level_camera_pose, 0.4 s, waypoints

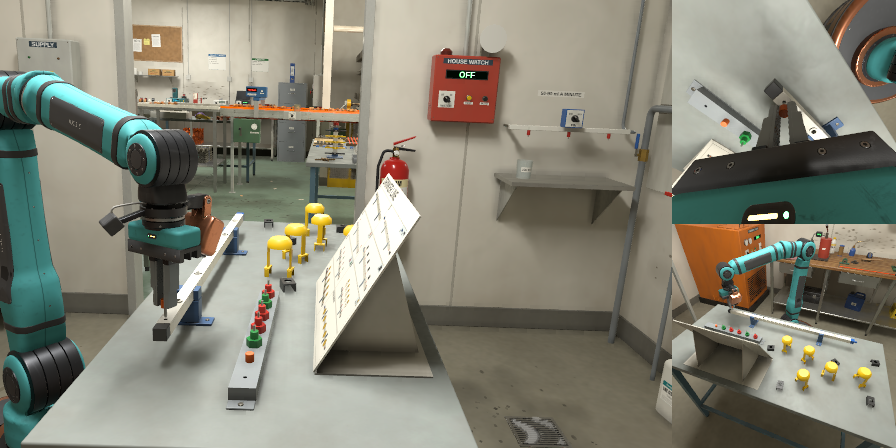R -257 338 834, -1 100 -2, -87 1 49, 12. Camera 446, 1 24 97, 100 -4 0
R436585459499600498413501549012

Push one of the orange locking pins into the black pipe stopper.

R436589459499600497413501549000
